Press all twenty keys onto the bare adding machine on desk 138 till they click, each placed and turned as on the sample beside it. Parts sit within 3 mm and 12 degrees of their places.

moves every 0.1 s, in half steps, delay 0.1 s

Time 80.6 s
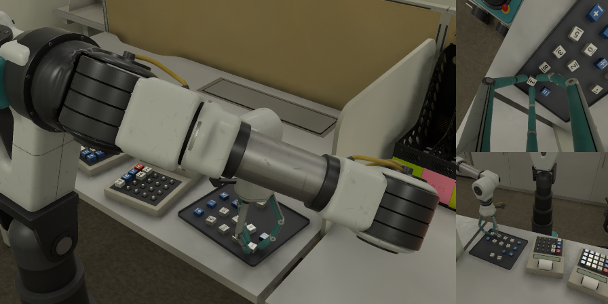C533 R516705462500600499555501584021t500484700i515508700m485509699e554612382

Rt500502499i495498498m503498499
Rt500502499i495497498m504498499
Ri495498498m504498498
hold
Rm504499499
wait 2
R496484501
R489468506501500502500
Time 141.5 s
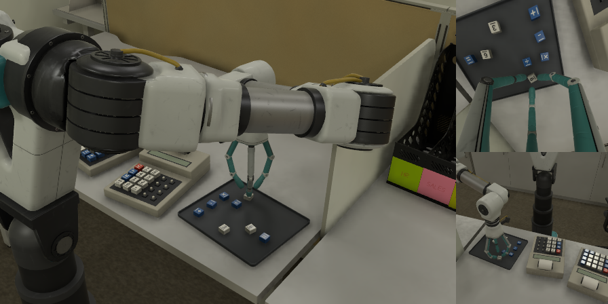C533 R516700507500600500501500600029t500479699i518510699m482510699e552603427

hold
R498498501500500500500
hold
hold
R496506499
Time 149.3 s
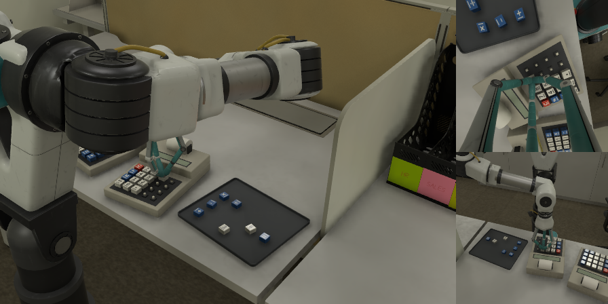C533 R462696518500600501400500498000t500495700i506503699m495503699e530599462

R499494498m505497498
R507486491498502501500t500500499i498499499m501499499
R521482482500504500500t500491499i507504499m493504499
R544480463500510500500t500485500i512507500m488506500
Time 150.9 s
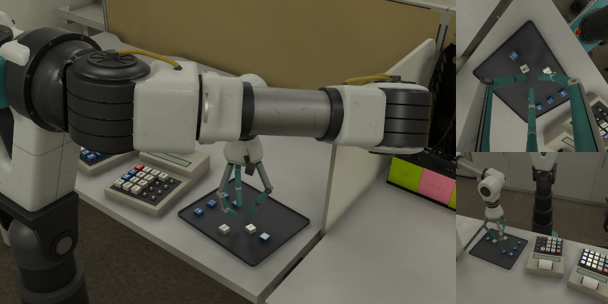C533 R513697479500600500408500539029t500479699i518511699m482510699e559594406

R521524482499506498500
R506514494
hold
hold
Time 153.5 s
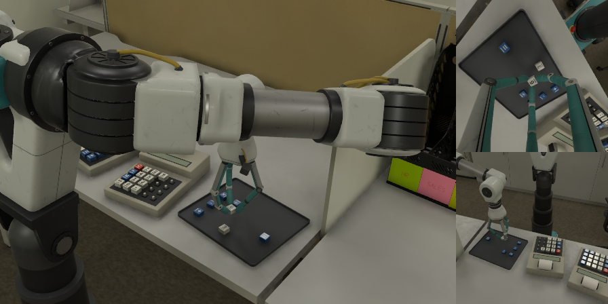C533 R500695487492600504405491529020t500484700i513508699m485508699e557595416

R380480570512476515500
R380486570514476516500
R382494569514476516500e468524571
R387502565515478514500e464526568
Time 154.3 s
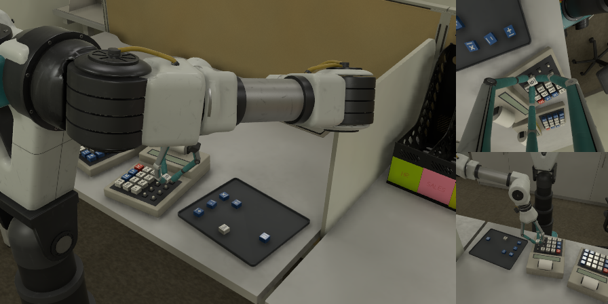C533 R463693510475596514403474501020t500484700i513508699m485508699e546603440

R486510507
hold
hold
hold
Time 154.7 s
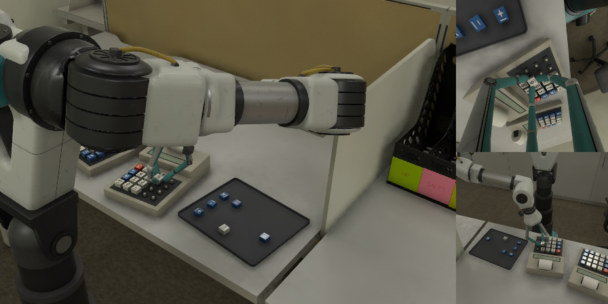C533 R460695511473595515404473499020t500484700i513508699m485508699e545604440

R496502499501500497500i497500500
R494506500504500492500
R492508501
R492508503
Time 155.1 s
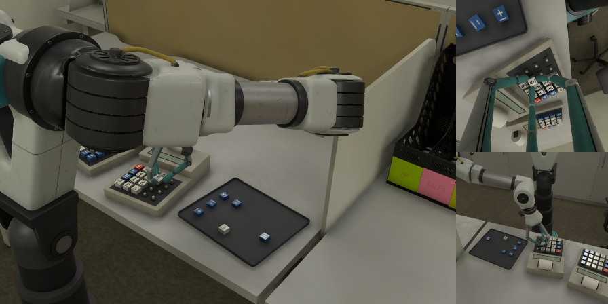C533 R460696512476596516403475499020t500484700i513509700m485508699e544605441

R494508502i498498499
R496506501
hold
hold
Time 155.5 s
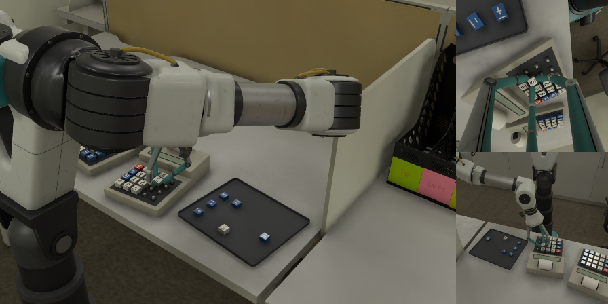C533 R460697512476596517403476499020t500484700i513508700m485508699e543606441

hold
Rt500503499i498499499m504498499
Rt500501500i499500500m501499500
Rt500499500i501500500m499500500
Rt500499500i501501500m499501500
Rt500498500i502501500m498501500
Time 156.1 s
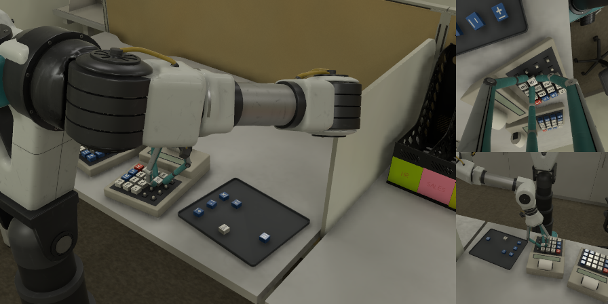C533 R460697512476596517403476499021t500483700i514508700m485509699e543606441

Rt500498500m497501500
Rm497502500
hold
Rm497502501
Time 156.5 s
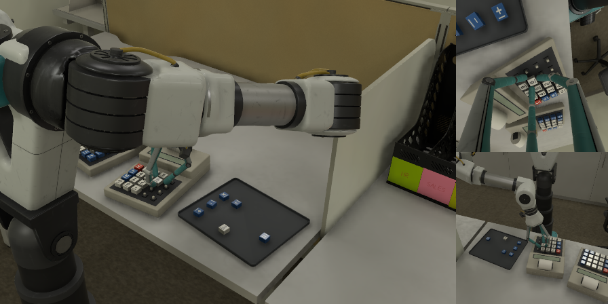C533 R459698512476596517403476499025t500481700i516509700m484509699e543606442

Rm497502501
hold
Rm496503501
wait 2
R494492502495498493500m496503502
R492484503492498488500
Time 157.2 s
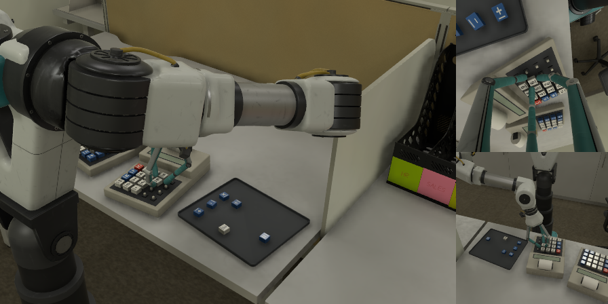C533 R460698512476596516403476499025t500481700i516509700m483509699e543606442

R487478507486500477500
R487478507481500471500t500504500i497498500m503498500
R485484505478500467500t500506500i496497500m506496499
R487490505479500469500t500506500i496497500m507496499
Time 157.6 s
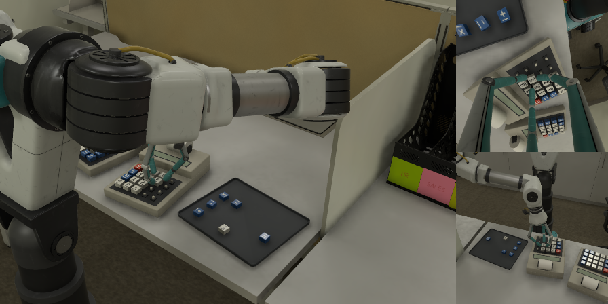C533 R459695512489599508401489500024t500483700i514508700m482511700e536600455

R490496501t500506500i495497500m506496499
R494500500t500506500i495498500m505497500
R497504499499500496500t500506500i495498500m505497500
R500504500t500506500i495497500m505498500
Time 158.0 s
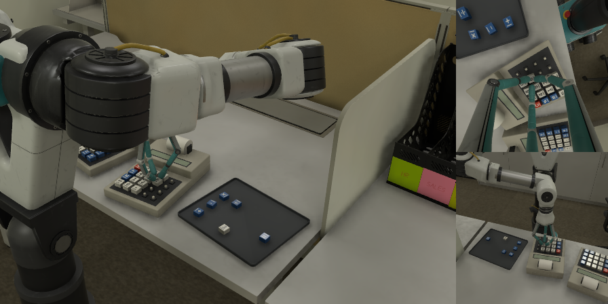C533 R458694512499600500400499500008t500491700i508505700m489506700e531598461

R500508500t500505500i496497500m505497500
R497514499i496497500m505497500
R497518499m505497499
R497522499t500506498i494496498m505497498
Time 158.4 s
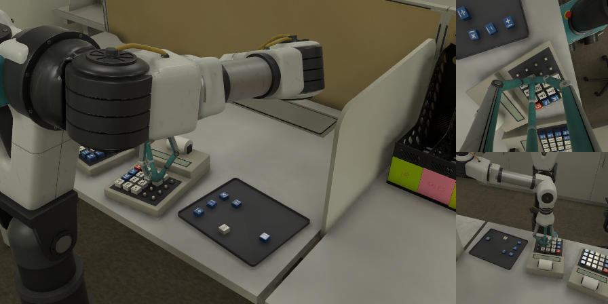C533 R459695512500600500400500500000t500495700i506504700m494504700e530599461

R497524499i494496497
hold
hold
hold
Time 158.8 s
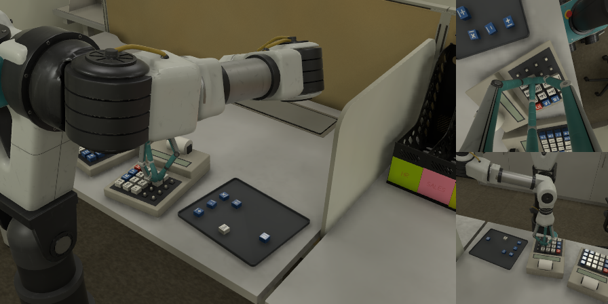C533 R459696512500600501400500500000t500496700i505504699m494504699e530599461

R496506499
R497494497
R507486489498502501500t500500499i499498499m500499499e516484490
R520480478t500491500i507503500m493503500
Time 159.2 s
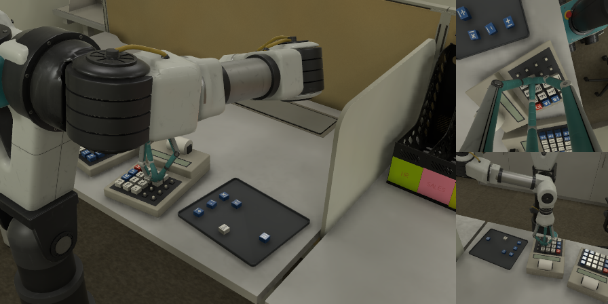C533 R459695512500600500400500500000t500495700i505504699m494504700e530599461

R544478461500508500500t500484500i512506500m489506500
R565482443500512500500i512507500m489506500
R585490428500518500500i507504500
R597494415500520500500
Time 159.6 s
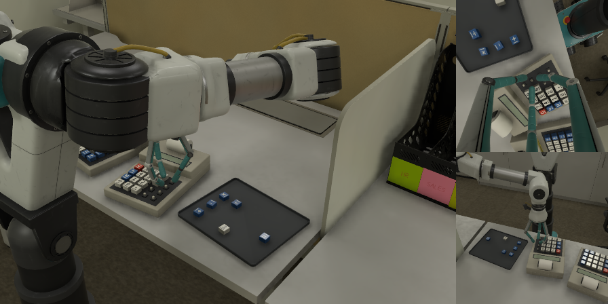C533 R469693503500600500400500507028t500480700i518510699m482510699e540596451

R604500410500522500500
R606504410500522500500e569488372
R602512411499522498500e559490371
R596518418499520498500e547494375
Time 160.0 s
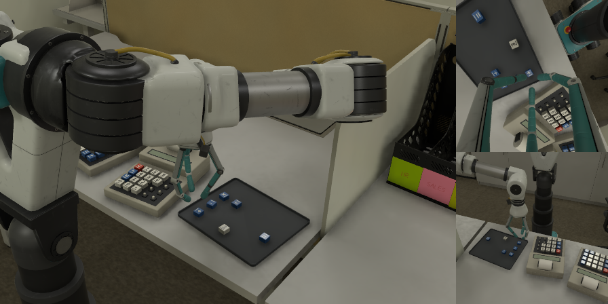C533 R488693488500600501402500520029t500479700i518510699m482510699e553594429

R581528429497518499500e534504393
R562534447498514501500e521508416
R537532466
R519526483499506498500
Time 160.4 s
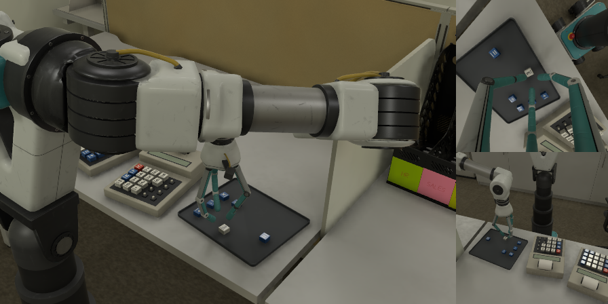C533 R500699477499600500404499529029t500479700i518510699m482510699e557595413

R506516492
R499506498
hold
hold
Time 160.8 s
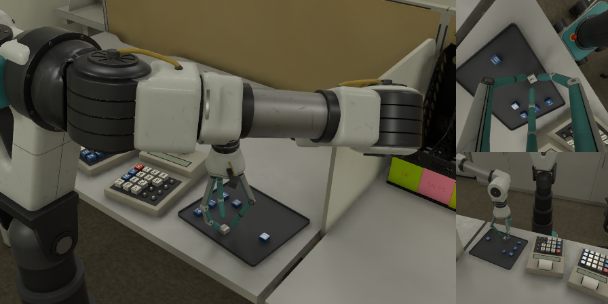C533 R501701476500600500405500530029t500479700i518510699m482510699e557596412

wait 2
R498506501
R498514501
R498518501
R498518501t500504499i498499500m502499500
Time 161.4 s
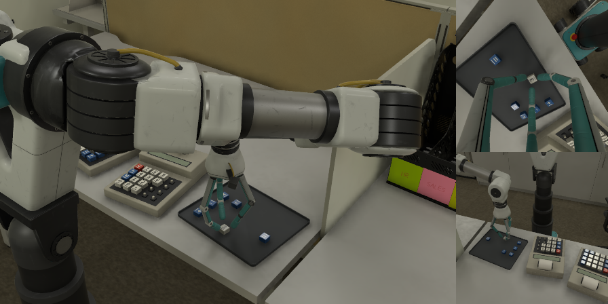C533 R501702477500600500405500530029t500479700i518510699m482510699e557598413

R497514499t500506499i496498500m504498500
R497510499t500505500i496498500
Rt500503500i496498500m504498500
Rt500501499i498499499m503498499
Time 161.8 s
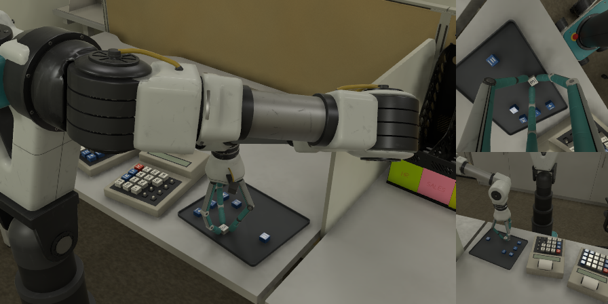C533 R501705477500600500405500530021t500484699i515509699m484509699e557599413

Rt500502499i497498499m504497499
hold
Rm503498499
hold
